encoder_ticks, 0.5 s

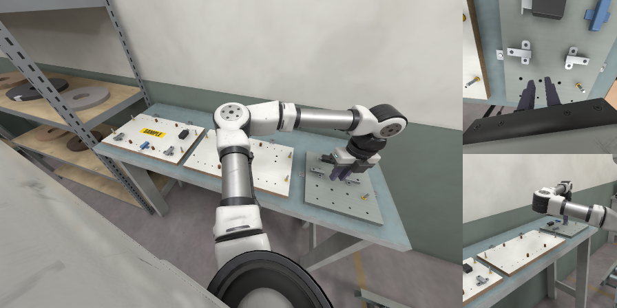R joints -39 102 84 107 77 92 82, 694 -131 54, 0 0 -100, 48 -88 0, 20. Torso joints 578. Base. Head 28 46. Camera 241 38 493, 61 33 -72, 47 -88 0
1606,3205,3005,3270,2924,3095,2980,20,578,0,0,2048,2369,2568

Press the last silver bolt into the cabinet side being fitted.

1764,3212,3029,3193,2926,3085,2902,20,578,0,0,2048,2369,2568
